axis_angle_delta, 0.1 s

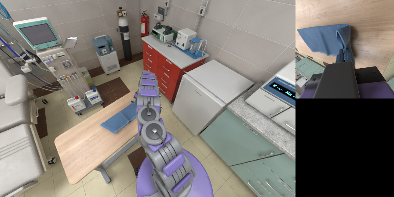R 618 -14 907, -19 44 -88, 35 -81 -48, 8. Base. Head -22 52. Camera 45 112 1750, 57 -23 -79, -38 -93 0

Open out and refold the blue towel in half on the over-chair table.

position: 0.9 -2.6 -3.0; rotation: 0.96 0.26 0.10 3.1; gripper: 0.8
